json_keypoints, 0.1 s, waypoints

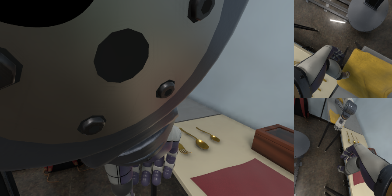R 369 -370 963, 0 0 -100, 43 90 0, 27, tips 15 26 125, 21 68 126, 4 68 126, -12 68 121, -27 70 109. L 439 65 800, 23 67 -71, 23 67 71, 57, tips 15 -11 124, 21 -83 125, 4 -83 125, -13 -84 122, -27 -85 109. Camera 347 -525 1142, 24 92 -31, 97 -25 0
{"right": {"points": [369.2, -370.3, 1082.9, 358.8, -391.6, 962.9, 379.0, -348.9, 962.9], "thumb": [15.1, 25.7, 124.6], "index": [20.6, 67.6, 125.7], "middle": [4.0, 68.3, 125.7], "ring": [-12.2, 68.4, 121.4], "little": [-27.4, 70.5, 109.3]}, "left": {"points": [411.5, -15.0, 884.9, 448.1, 91.0, 827.3, 430.0, 39.4, 772.7], "thumb": [14.9, -10.7, 124.5], "index": [20.9, -82.8, 125.2], "middle": [4.4, -83.2, 125.4], "ring": [-12.6, -83.8, 121.7], "little": [-27.2, -85.1, 109.3]}}

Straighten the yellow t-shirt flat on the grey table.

{"right": {"points": [368.8, -370.8, 1082.9, 358.3, -392.2, 962.9, 378.6, -349.3, 962.9], "thumb": [15.1, 25.8, 124.6], "middle": [3.9, 68.2, 124.9], "ring": [-12.9, 69.0, 122.2], "little": [-27.4, 70.6, 109.4]}, "left": {"points": [416.8, 4.3, 883.3, 453.3, 110.1, 825.6, 435.3, 59.0, 771.4], "thumb": [15.0, -10.3, 124.5], "index": [20.9, -82.9, 125.2], "middle": [4.4, -83.0, 125.4], "ring": [-12.6, -83.6, 121.7]}}
